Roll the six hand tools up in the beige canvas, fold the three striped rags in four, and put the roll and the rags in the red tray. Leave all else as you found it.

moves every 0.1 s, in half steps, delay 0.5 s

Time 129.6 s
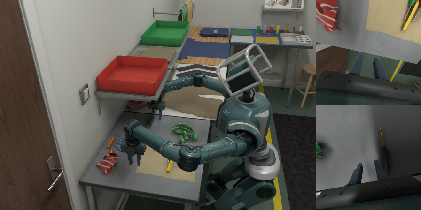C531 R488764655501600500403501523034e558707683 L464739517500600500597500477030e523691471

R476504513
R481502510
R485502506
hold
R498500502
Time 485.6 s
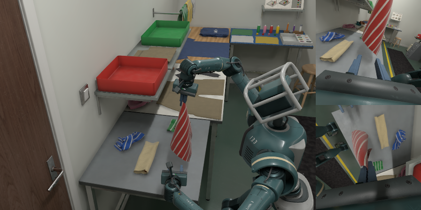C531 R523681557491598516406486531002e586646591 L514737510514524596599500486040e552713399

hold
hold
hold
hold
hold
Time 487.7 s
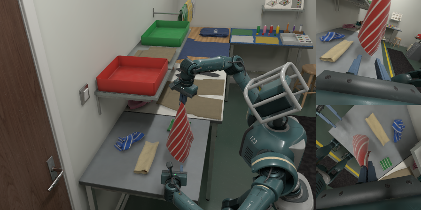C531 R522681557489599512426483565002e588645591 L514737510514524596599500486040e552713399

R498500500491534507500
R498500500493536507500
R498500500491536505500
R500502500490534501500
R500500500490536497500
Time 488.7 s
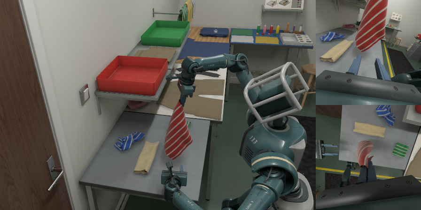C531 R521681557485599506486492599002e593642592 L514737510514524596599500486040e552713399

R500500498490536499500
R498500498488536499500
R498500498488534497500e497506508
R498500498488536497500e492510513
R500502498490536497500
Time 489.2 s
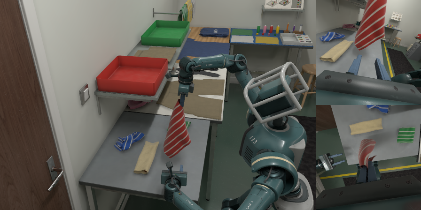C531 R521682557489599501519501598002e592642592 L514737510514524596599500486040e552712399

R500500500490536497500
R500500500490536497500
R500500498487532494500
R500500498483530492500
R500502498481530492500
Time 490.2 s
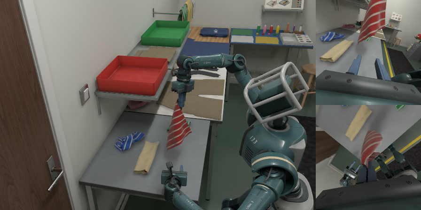C531 R521682556493598484576516563002e592644595 L514737510514524596599500486040e552712399

R500500498481530492500
R500500498481530490500
R498500498479530490500
R498500500481530492500e504520533
R498500500483526494500
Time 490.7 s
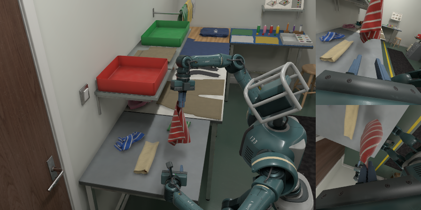C531 R521682555493594467592519535002e592647601 L514737510514524596599500486040e552712399

R498500500485524494500
R500498498489518495500
R500498500491514495500
hold
hold
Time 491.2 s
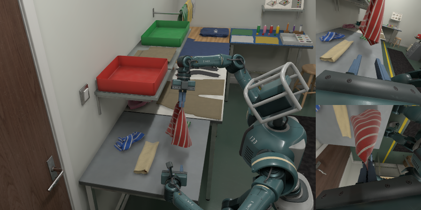C531 R521682555490587452599514504002e594650608 L514737510514524596599500486040e552713399

hold
hold
hold
hold
hold
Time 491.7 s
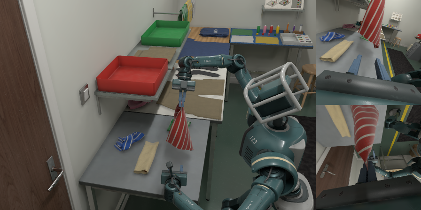C531 R521682555486583446599510491002e596651612 L514737511514524596599500486040e552713399

hold
hold
hold
hold
hold
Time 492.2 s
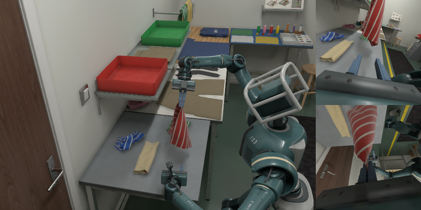C531 R521682555486583446599510491002e596651612 L514737510514524596599500486040e552713399

hold
hold
hold
hold
hold
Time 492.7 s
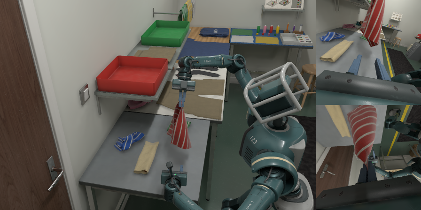C531 R521682555486583447599510491002e596651612 L514737510514524596599500486040e552713399

hold
hold
hold
hold
hold
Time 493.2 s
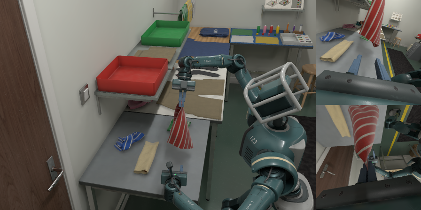C531 R521682555486583447599510491002e596651612 L514737510514524596599500486040e552713399

hold
hold
hold
hold
hold
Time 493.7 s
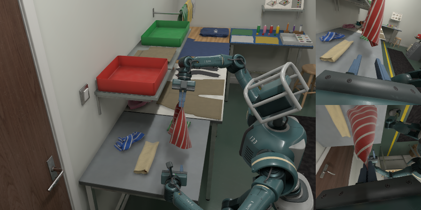C531 R521682555486583447599510491002e596651612 L514737510514524596599500486040e552713399

hold
hold
hold
hold
hold
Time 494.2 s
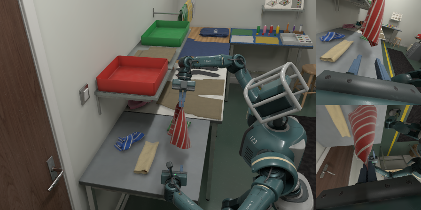C531 R521682555486583447599510491002e596651612 L514737510514524596599500486040e552713399

hold
hold
hold
hold
hold
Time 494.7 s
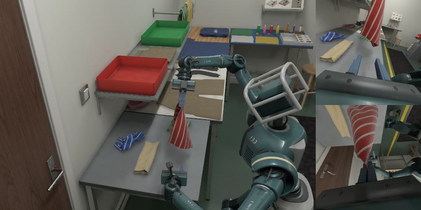C531 R521682555486583447599510491002e596651612 L514737510514524596599500486040e552713399

hold
hold
hold
hold
hold
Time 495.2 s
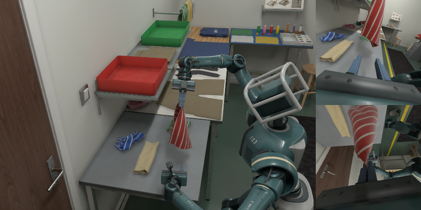C531 R521682555486583447599510491002e596651612 L514737510514524596599500486040e552713399

hold
hold
hold
hold
hold
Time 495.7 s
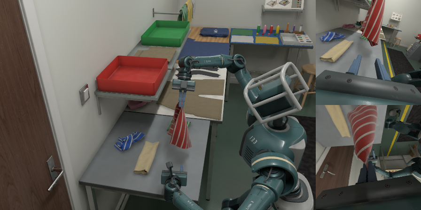C531 R521682555486583447599510491002e596651612 L514737510514524596599500486040e552713399

hold
hold
hold
hold
hold
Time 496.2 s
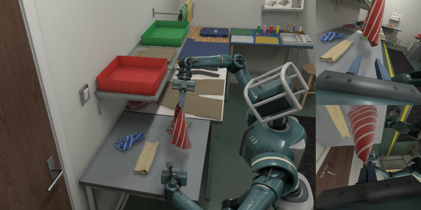C531 R521682555486583447599510491002e596651612 L514737510514524596599500486040e552713399

hold
hold
hold
hold
hold
hold
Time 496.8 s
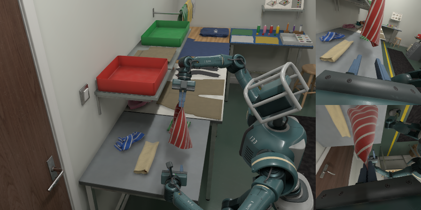C531 R521682555486583447599510491002e596651612 L514737510514524596599500486040e552713399

hold
hold
hold
hold
hold
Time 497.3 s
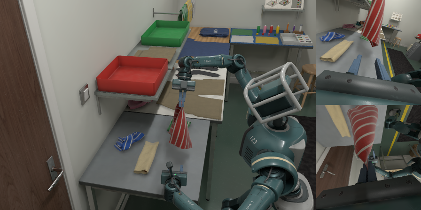C531 R521682555486583447599510491002e596651612 L514737510514524596599500486040e552713399

hold
R500500498500498500500 L500500500500502500500
R502502498502494500500 L498500502500504500500
R502502498504490498500 L498500504502506500500
R502502498504488498500 L497500506502508498500
R504504498504486498500 L497502506502510498500
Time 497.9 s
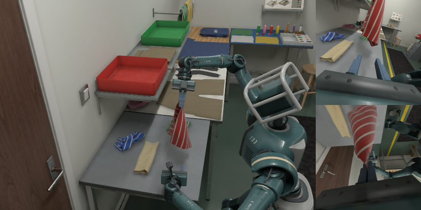C531 R521682555486583447599510491002e596651612 L514737510514524596599500486040e552713399

R504504498504486498500 L497500508502510500500
R502504498506484497500 L497500508500508500500
R504504498506484497500 L497500506500508500500
R504504498506484499500 L497500506502510500500
R504504500506484499500 L497500508502510500500
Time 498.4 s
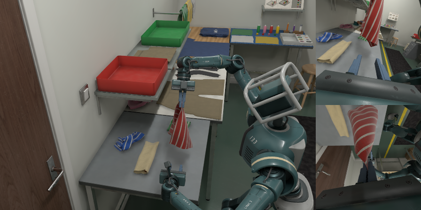C531 R521682554491585448600510499002e595651610 L514737511519523595598500480040e550713400

R502504498504484498500 L497500508502510498500
R502504498504484498500 L497500506500510498500
R504502498506484497500 L497500506500510500500
R504502498506482497500 L497500508502510500500
R504504498506482499500 L497500508502510498500
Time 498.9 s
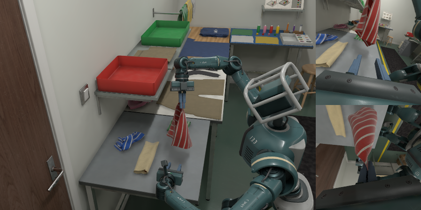C531 R522684554500588452599508515002e591652608 L513737513528522594596500472040e546715404

R504504500504484498500 L497502506500510500500
R504504500504484498500 L497500506500508500500
R502504498506484499500 L497500506502508500500
R502504498506484499500 L497500506502508500500
R504502498504486498500 L497500506502508498500
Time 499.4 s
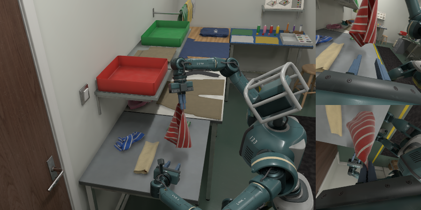C531 R523684554510590457595504530002e586653604 L512737515537520591593500462040e542716410

R502502502502490498500 L498500504500506498500
R502502502502494498500 L500500502500504500500
R500500500502496500500 L500500502
hold
hold
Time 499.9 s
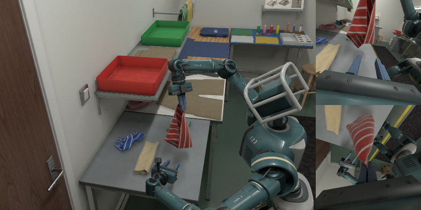C531 R524686554517592464590501544002e583654601 L511737517544519588589500455040e539717414

hold
hold
hold
hold
hold
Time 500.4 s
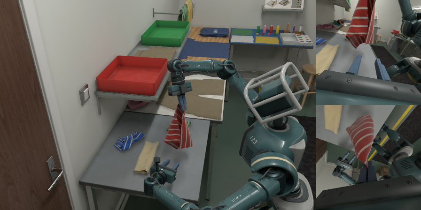C531 R524686554519592466588500548002e582654599 L511737517547519586588500453040e538717417

hold
hold
hold
hold
hold
hold
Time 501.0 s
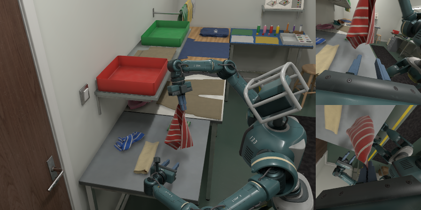C531 R524686554518592466588500548002e582654599 L511737517547519586588500453040e538717416

hold
hold
hold
hold
L501500506500504500500
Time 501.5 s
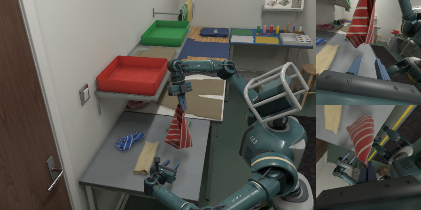C531 R524686554518592466588500548002e582654599 L511737517547519586588500453040e538717416

L502498514500508500500
L501496522500512500500
L501496528502516498500
L502498532502518498500e476498552
L504498535502518498500
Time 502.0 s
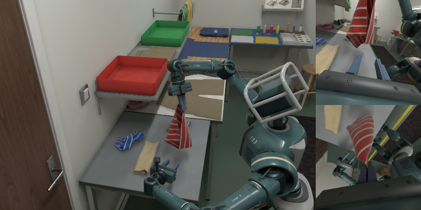C531 R524686554518592466588500548002e582654599 L511737517547519586588500452040e538717416

L502494536502518500500
L502496538500520500500
L502496536500520498500
L504496535502518498500
L508498535502516500500
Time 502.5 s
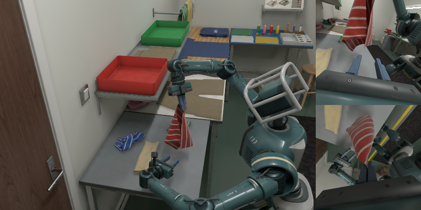C531 R524686554518592466588500548002e582654599 L512736524559517579580500440040e533717426

L512500534500514500497
L519502530
L525502527500502500494
L529504526
L531504524
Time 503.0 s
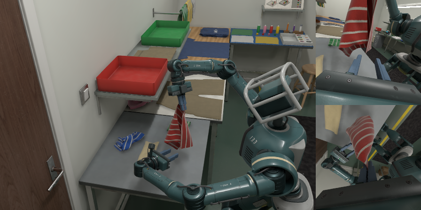C531 R524686554518592466588500548002e582654599 L512735534572516567568500427040e528718445

L530504522
L524502517500498500496e501498492
L519500512e498496496
L513500508e500500496
L507500505e498498502
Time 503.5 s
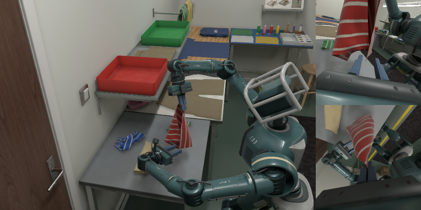C531 R524686554518592466588500548002e582654599 L519736542576516563564500423034e527719452

hold
L500500500
hold
hold
L500500500500500500470
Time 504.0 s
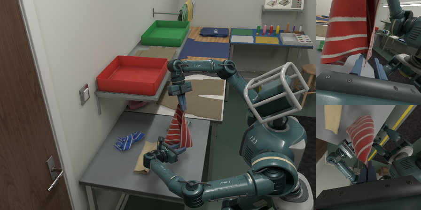C531 R524686554518592466588500548002e582654599 L524736546575516564565500424030e527719450

hold
hold
hold
hold
hold
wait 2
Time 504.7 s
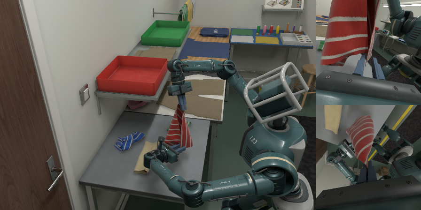C531 R524686554518592466588500548002e582654599 L524736546575516564565500424016e527718450

hold
hold
hold
R504500500498502500500 L503496494496498504500
R510500503496506500500 L505492489491496507500
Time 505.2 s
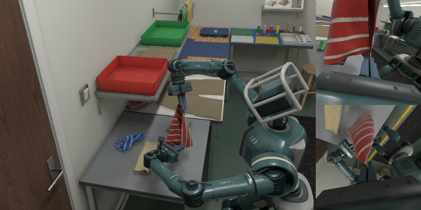C531 R524686554518592466588500548002e582654599 L524736546575516564565500424002e527718450

R514496504492510499500 L506486483487494511500
R515496506490512499500 L507480477482490512500
R519496506490514499500 L509476471478488516500
R521496508488514497500 L512476467476488517500
R521498510488516497500 L512474467474488517500
R521502510488516499500 L510474469474488517500
R523506511488516499500e538502537 L510474467476488519500
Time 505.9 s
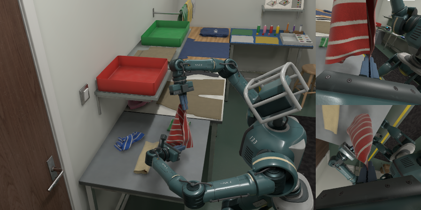C531 R527685554517590461590502543002e584654602 L526734543571525565568498427002e527715446

R523510511488516499500 L510476467476488519500
R523512511488516499500 L512474467474488517500
R523514513486516496500 L512474469474488517500
R521514510486516498500 L512474469474488519500
R521516507488516499500 L510474467476486519500e530436483
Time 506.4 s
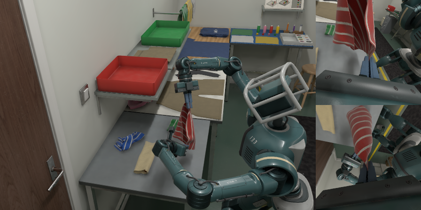C531 R532685557512585449596504529002e592655612 L529727534557551564577494436002e530699433

R522520503488516499500 L512474467476486517500e530440487
R520524500488516499500 L512476467474488517500
R518526498488516499500 L510476469474488517500
R520526498488516497500e531532532 L512474467476488517500
R521524494488516497500e529538531 L514474467476488519500
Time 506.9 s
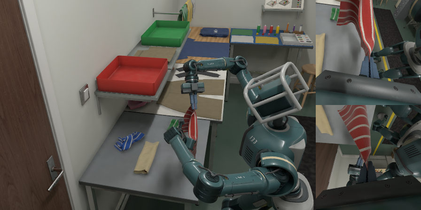C531 R538689560504578438599505514002e602658623 L532721525538575554585495447002e536683425

R517524492488516499500e527536527 L512476469474488519500
R516522486488516499500 L512476469474488517500
R516520484488516499500 L512474469476488517500
R518520482488516499500 L512476467476486517500
R520520480488516499500e524530517 L516478468476488517500
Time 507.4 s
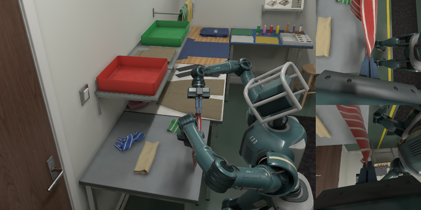C531 R544696559496571429600504498002e612665632 L535714516518590539591499459002e544669423

R530522481490512499500e526538519 L528488471480490514500
R542528483494508499500 L541502475485494508500
R546540485 L546526481492496503500e519488492
R541552491500502498500 L542550487498498502500e509496491
R527568497e513542514 L523568495e495508495
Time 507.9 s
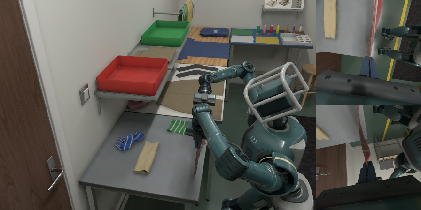C531 R549702555485562423598501482002e619673637 L538707507498599517595507470002e552657424

R510580499500500500500e501546512 L508580499e481514504
R502586502e495542509 L502588500e475516511
R500586502e491534507 L500590500e472516515
R500586502e489536505 L500590500e471518521
R500584502 L500586500e469518525
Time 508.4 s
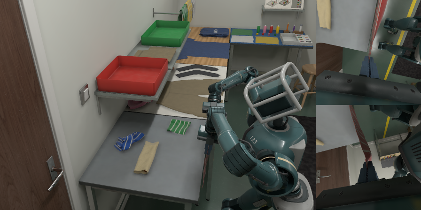C531 R559713551481559421597500477002e627682642 L549714502491599508596511473002e558652423

R500578502 L500580500e471518527
R500570500e488528503 L500572500
R500554500e488526501 L498556500
R500538502e494514501 L498540500
R500520502e498504502 L500522500
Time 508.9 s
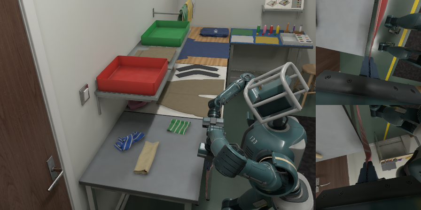C531 R560737551481559421597500477002e625694644 L549738502492599508596510473002e551656427

hold
hold
hold
hold
hold
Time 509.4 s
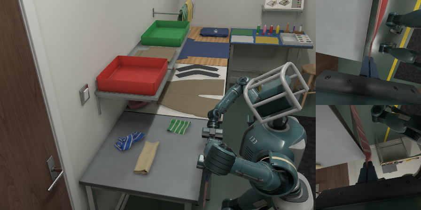C531 R560752551481559421597500477002e622700645 L549753502492599508596510473002e545661433

hold
hold
hold
hold
hold
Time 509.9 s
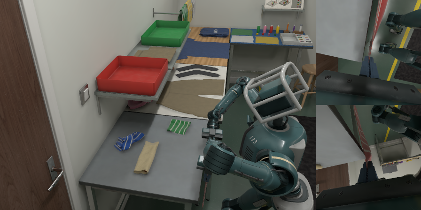C531 R560753551481559422597500477002e622700645 L549753502492599508596510473002e544661434

hold
hold
hold
hold
hold
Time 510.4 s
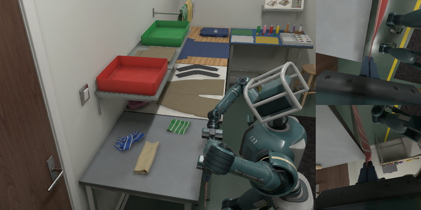C531 R560753551481559421597500477002e622700645 L549753502492599508596510473002e544661433

hold
hold
R498508502 L498508500498500500500
R496516502 L496516500498500498500
R494526501 L496526502498500496500
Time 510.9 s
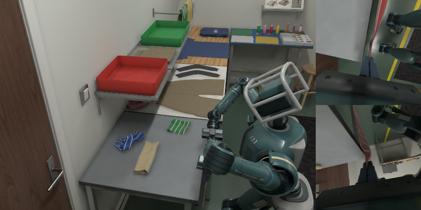C531 R560753551481559421597500477002e622700645 L549753502492599508596510473002e544661433

R492532503 L494532501499500494500
R485534504 L490534503499500494500
R481534506 L486534502498498496500
R471528507498502500500 L477528503498498498500
R465520508 L471520507498500498500
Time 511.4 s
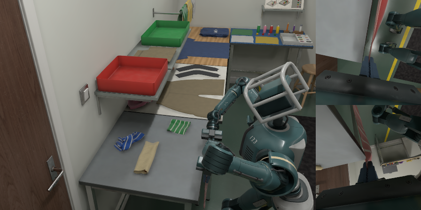C531 R559755551481559421597500477002e621700645 L549756502493599507596509473002e543662434

R461514510500500500500 L465514508e486528498
R456510511 L463510508e487534492
R454508511 L461508508
R456508511e473498493 L461508510
R456506511502502502500 L459506509
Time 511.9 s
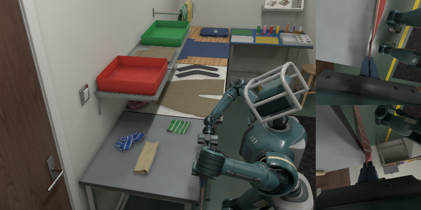C531 R554764552481558421597499476002e615703644 L545764503497600506596504473002e538668438

R456504511504500504500 L457502509
R456502511504500504500 L457500509
R454500513 L454500511502500502500
R454500511502502504500 L454500511
R456500511501500506500 L454500511
